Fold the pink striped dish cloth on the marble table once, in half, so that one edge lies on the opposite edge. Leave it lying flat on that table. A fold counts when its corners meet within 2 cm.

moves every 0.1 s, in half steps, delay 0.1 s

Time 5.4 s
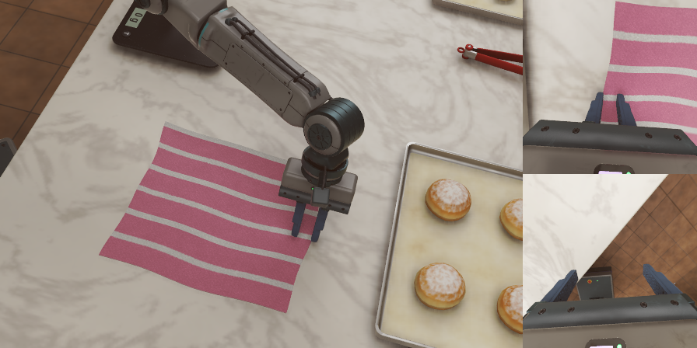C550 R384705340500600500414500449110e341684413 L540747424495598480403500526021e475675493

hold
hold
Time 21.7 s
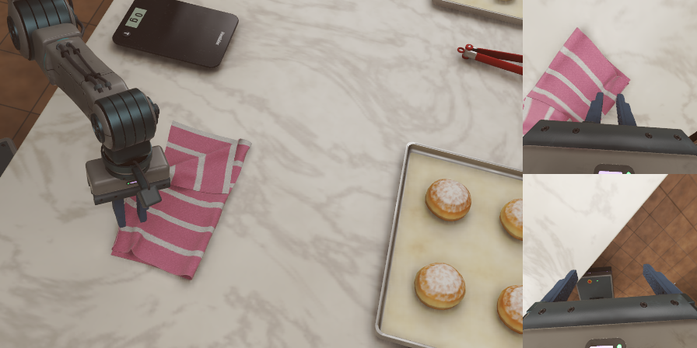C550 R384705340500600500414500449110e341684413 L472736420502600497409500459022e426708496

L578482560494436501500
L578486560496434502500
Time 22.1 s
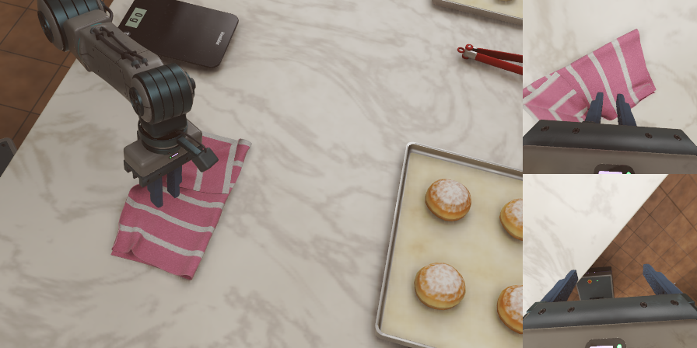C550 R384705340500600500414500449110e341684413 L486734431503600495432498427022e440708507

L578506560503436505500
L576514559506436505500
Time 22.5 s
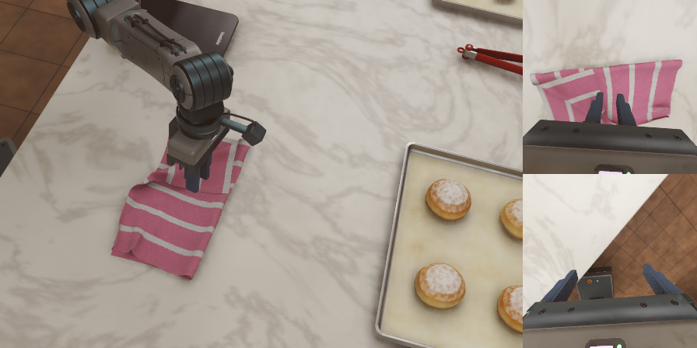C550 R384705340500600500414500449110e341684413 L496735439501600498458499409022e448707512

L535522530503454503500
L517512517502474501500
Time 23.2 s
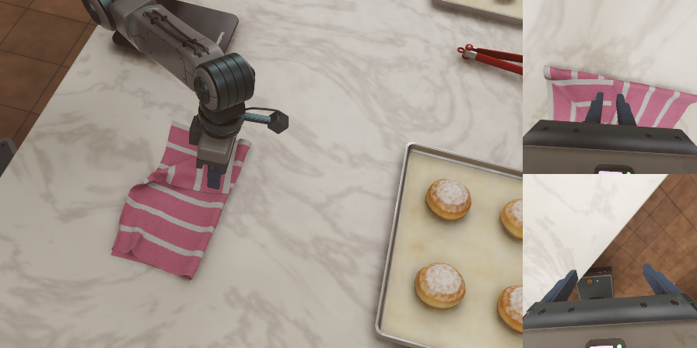C550 R384705340500600500414500449110e341684413 L502739444500600500481500402022e453706517

L502528504490500502500
L501538506490500502500
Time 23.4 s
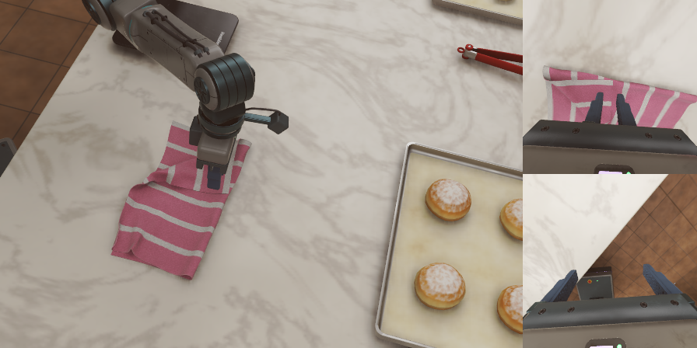C550 R384705340500600500414500449110e341684413 L502740444499600498481498402022e453706518

L502538504
L499532502
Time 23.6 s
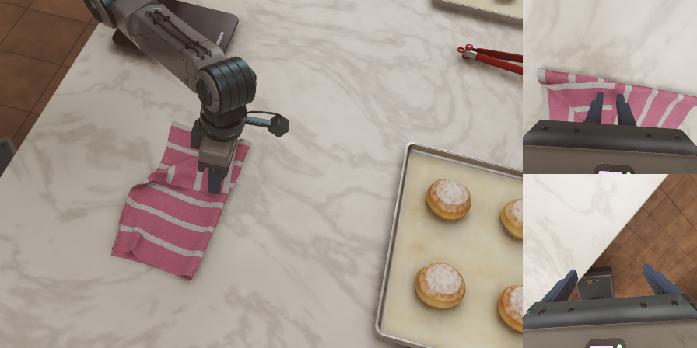C550 R384705340500600500414500449110e341684413 L503744444499600496481495402022e453707520

L499526502
L497516500
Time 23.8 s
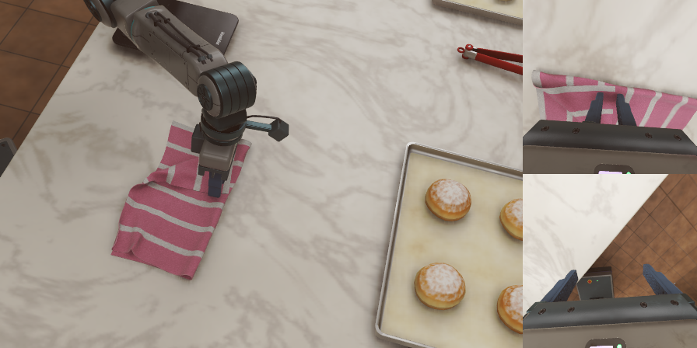C550 R384705340500600500414500449110e341684413 L503746444499600495481495402022e452707520

hold
hold
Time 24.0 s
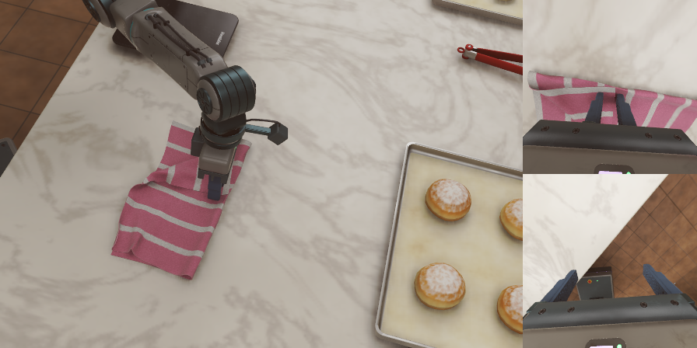C550 R384705340500600500414500449110e341684413 L503747444499600495481495402022e452707521

L499500502500500500494
hold
hold
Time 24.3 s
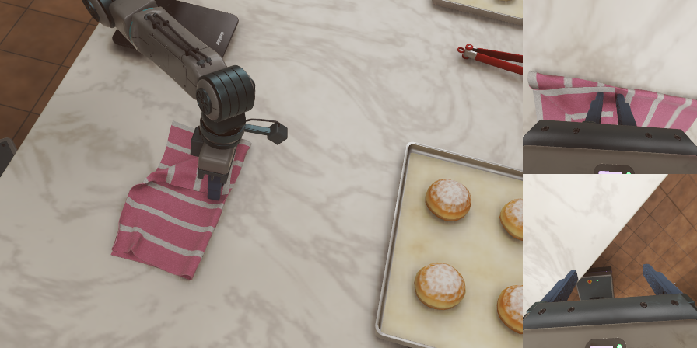C550 R384705340500600500414500449110e341684413 L503747444499600495481495402022e452707520

hold
hold
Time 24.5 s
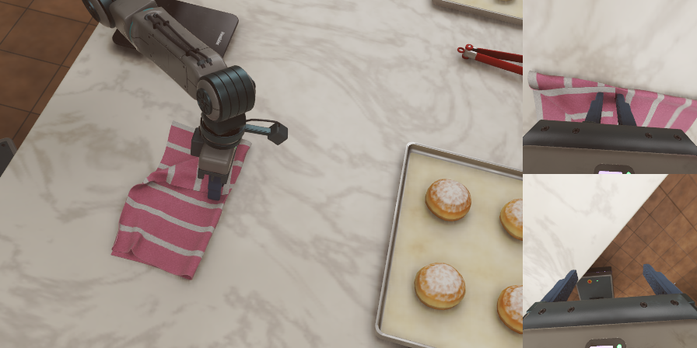C550 R384705340500600500414500449110e341684413 L503747444499600496481495402016e452707520

L497500500498500499494
hold
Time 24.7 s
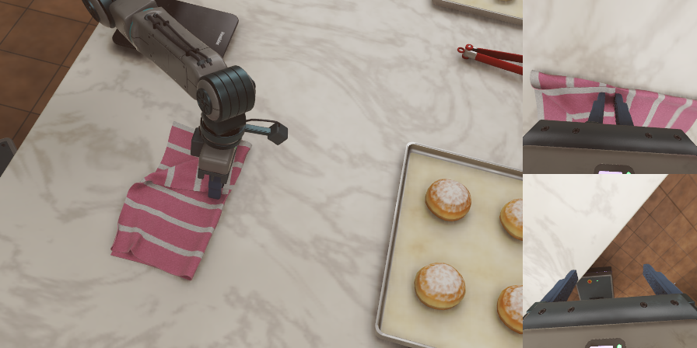C550 R384705340500600500414500449110e341684413 L503747444499600495481495402010e452707520

L497500500500500500497
hold
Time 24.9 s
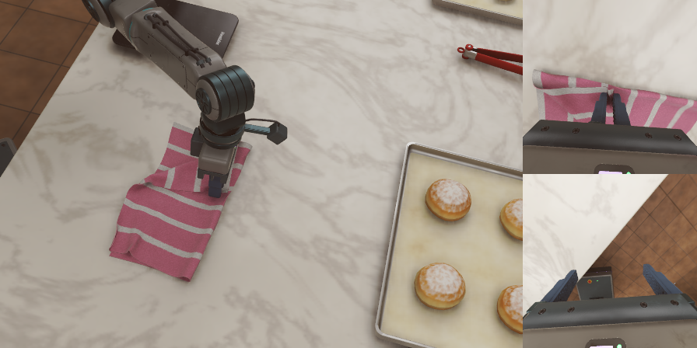C550 R384705340500600500414500449110e341684413 L503747444499600495481495402004e452707521

L497500500500500500497
hold
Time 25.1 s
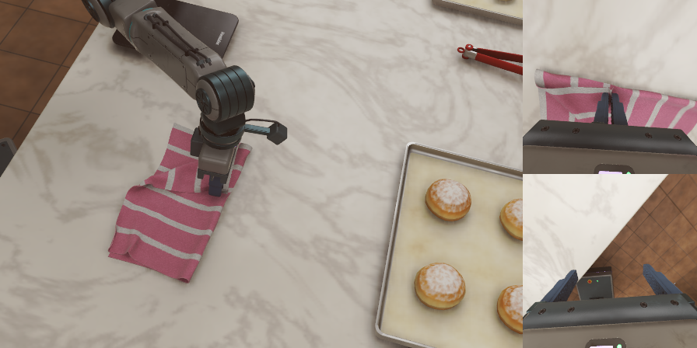C550 R384705340500600500414500449110e341684413 L503747444499600496481495402002e452707520

hold
hold
hold
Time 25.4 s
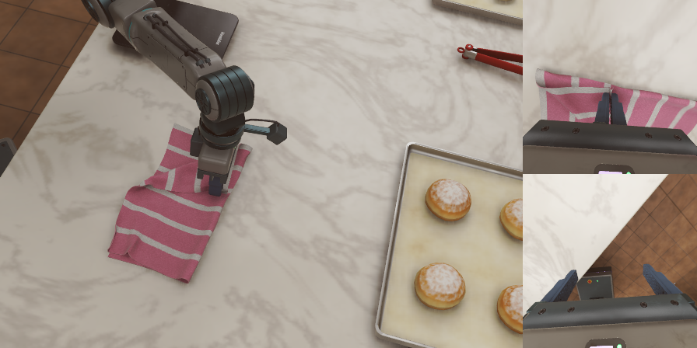C550 R384705340500600500414500449110e341684413 L503747444500600495481495402002e452707520

L497488503499500502504
L495476506
L494460511
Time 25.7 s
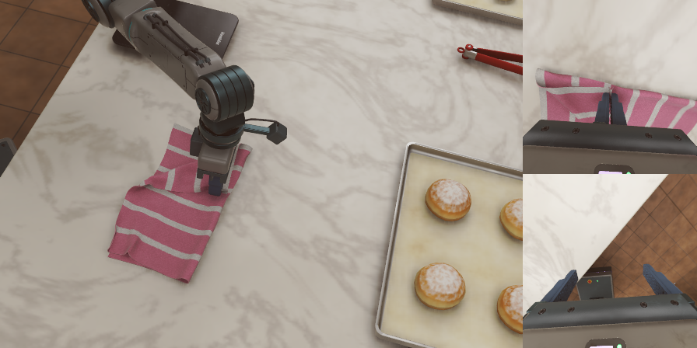C550 R384705340500600500414500449110e341684413 L503747444499600495481495402002e452707521

L493450512
L493460512
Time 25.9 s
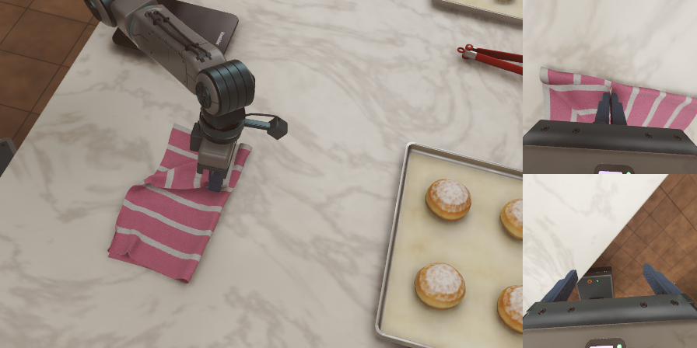C550 R384705340500600500414500449110e341684413 L502744445499600495481495402002e453707521

L494474508
hold
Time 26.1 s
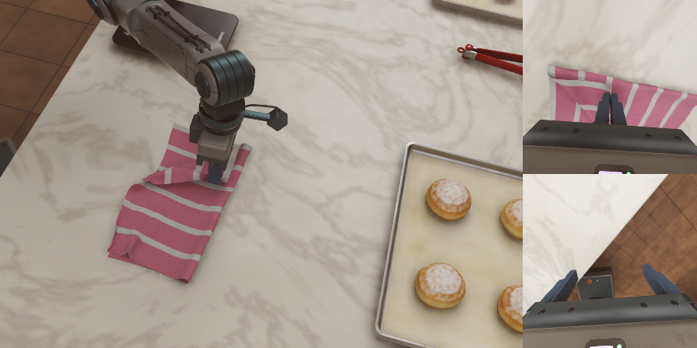C550 R384705340500600500414500449110e341684413 L502740446499600495481495402002e453707522

hold
hold
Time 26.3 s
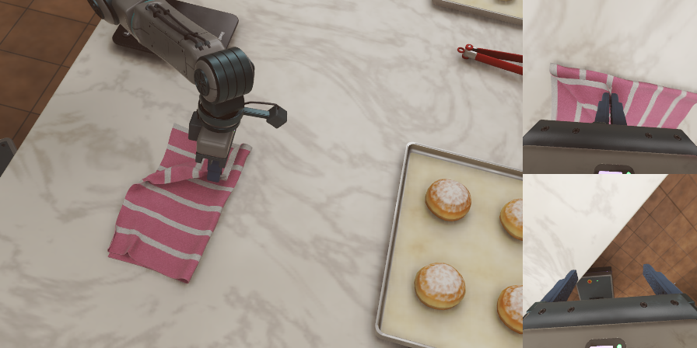C550 R384705340500600500414500449110e341684413 L502740446499600495481495402002e453707522

hold
hold
hold
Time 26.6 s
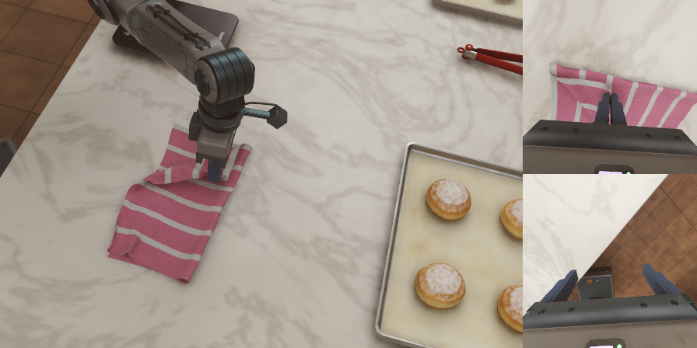C550 R384705340500600500414500449110e341684413 L502740446499600495481495402002e454707522

L489478517500482497500
L478462534498462493500
L466450555495446493500
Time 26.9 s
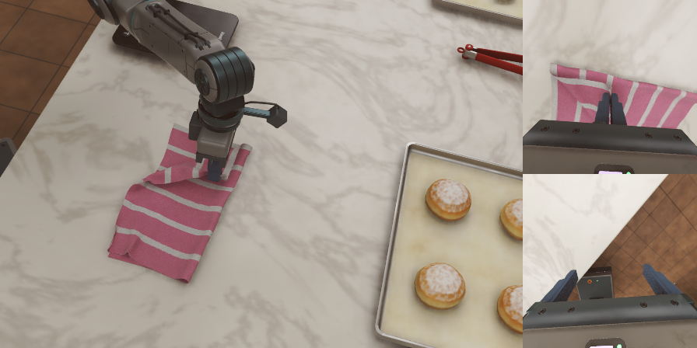C550 R384705340500600500414500449110e341684413 L501740446499600495483495402002e453707523

L458450569494438495500
L454462576494436498500
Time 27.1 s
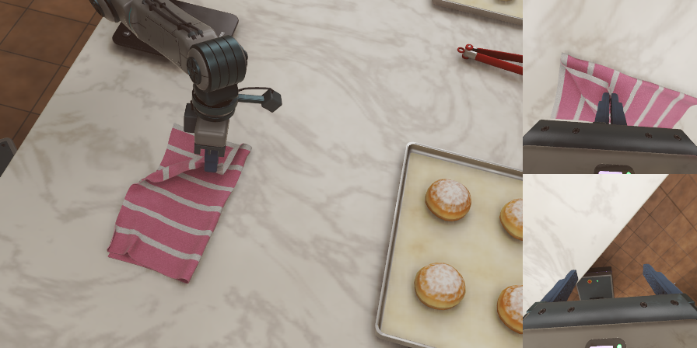C550 R384705340500600500414500449110e341684413 L499735451503600494500494400002e453709531

L454480576496436502500
L455504575501438506500
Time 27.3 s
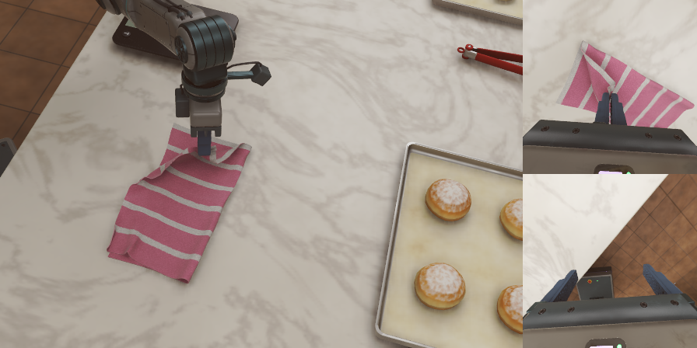C550 R384705340500600500414500449110e341684413 L495732457505600492518492402002e452710538

L456526570505438509500
L460544565508436509500
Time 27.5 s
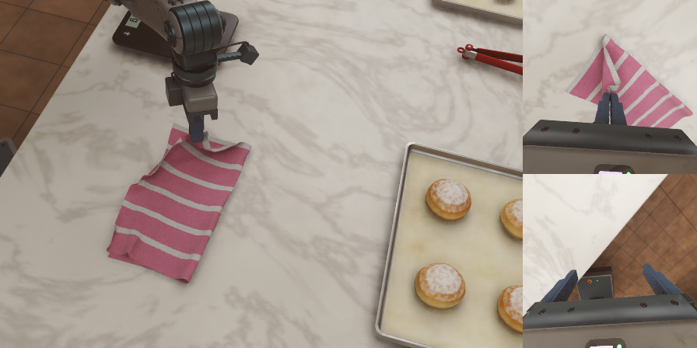C550 R384705340500600500414500449110e341684412 L491733463505600493534492406002e451710544

L462556560511436509500
L470558550509436508500
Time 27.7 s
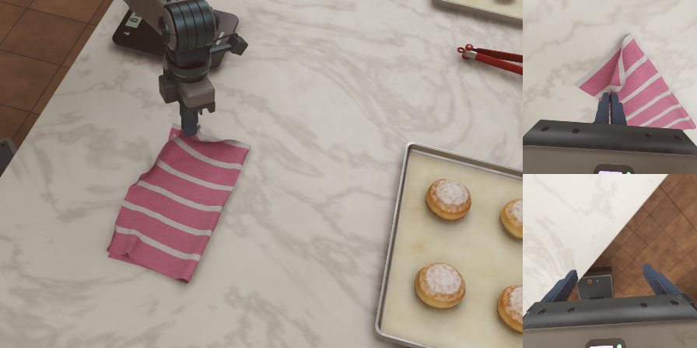C550 R384705340500600500414500449110e341684412 L488736467503600496550495414002e449711548

L475556541506440505500
L484540526503456503500
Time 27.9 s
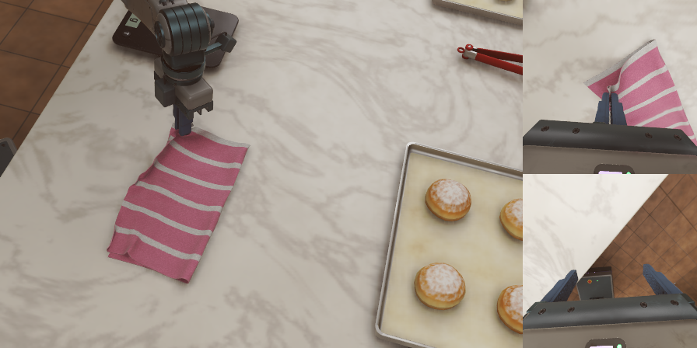C550 R384705340500600500414500449110e341684412 L486741471501600499564499423002e447712551

L490522515502474501524
hold
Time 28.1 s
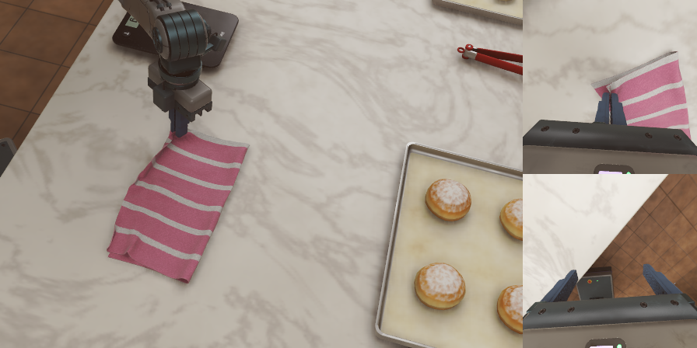C550 R384705340500600500414500449110e341684412 L485745473500600500573500432002e446712553

hold
hold
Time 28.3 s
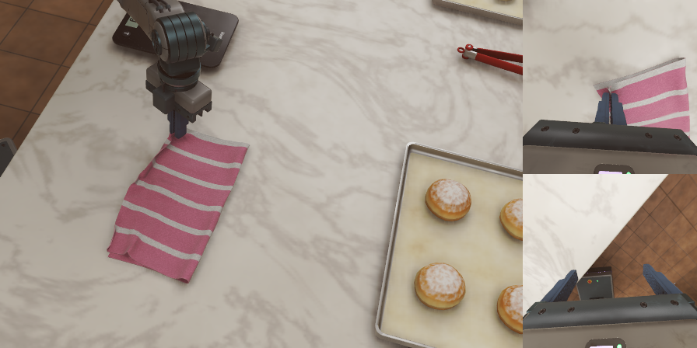C550 R384705340500600500414500449110e341684412 L485745474500600500575500434002e446712553

hold
hold
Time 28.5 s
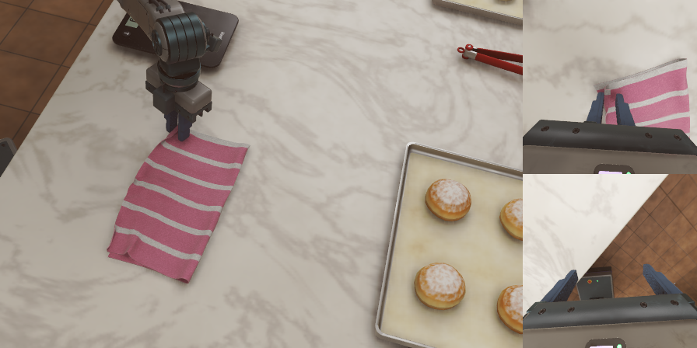C550 R384705340500600500414500449110e341684412 L485745474500600500575500434026e446712553

L496496502
L487498510
L478500518
